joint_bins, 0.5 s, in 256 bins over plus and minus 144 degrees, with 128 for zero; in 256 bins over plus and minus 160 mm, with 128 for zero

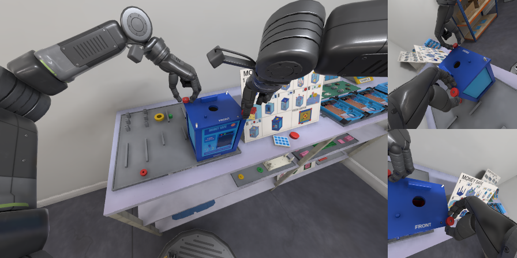R joints 138 27 -106 111 86 -81 91, 485 -66 222, 1 -1 -100, 99 -14 1, 26, tips 15 26 125, 24 67 126, 6 67 125, -10 41 66, -21 39 59. L joints 117 43 -90 87 123 -71 -34, 526 131 218, 1 -1 -100, -20 98 -1, 26, tips 15 -26 124, 24 -67 125, 7 -68 125, -10 -40 66, -21 -39 59. Torso joints 189. Base. Head 12 38. Camera 155 19 472, 67 16 -73, 20 -98 -3

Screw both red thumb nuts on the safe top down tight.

123 136 132 127 134 142 91 51 128 132 128 128 123 128 128 125 128 128 128 128 128 128 128 139 130 116 140 110 137 171 56 128 124 128 128 131 128 128 131 128 128 128 128 128 128 128 128 128 128 128 128 128
